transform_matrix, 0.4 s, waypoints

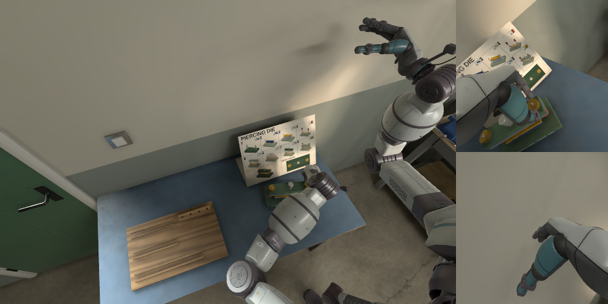R 622 -470 741, 93 36 0, 36 -93 6, 119, tips 21 -14 152, 30 130 154, 6 130 155. L 512 -283 126, 0 0 -100, -72 69 0, 18, tips 21 -31 153, 23 -85 155, 9 -54 92. Base. Camera 418 318 1156, 41 -37 -83, -71 -71 -3
right matrix: -0.017 0.356 0.934 0.622 0.053 -0.933 0.356 -0.470 0.998 0.056 -0.003 0.741; gripper: 0.119; thumb: 0.021 -0.014 0.152; index: 0.030 0.130 0.154; middle: 0.006 0.130 0.155
left matrix: -0.691 -0.723 -0.003 0.512 -0.723 0.691 0.001 -0.283 0.002 0.003 -1.000 0.126; gripper: 0.018; thumb: 0.021 -0.031 0.153; index: 0.023 -0.085 0.155; middle: 0.009 -0.054 0.092
base: 0.000 0.000 0.000

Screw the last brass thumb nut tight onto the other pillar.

right matrix: -0.018 0.367 0.930 0.622 0.052 -0.929 0.367 -0.470 0.998 0.055 -0.002 0.741
left matrix: -0.690 -0.723 -0.003 0.514 -0.723 0.690 0.000 -0.283 0.002 0.003 -1.000 0.125; gripper: 0.000; thumb: 0.021 -0.037 0.153; index: 0.023 -0.080 0.155
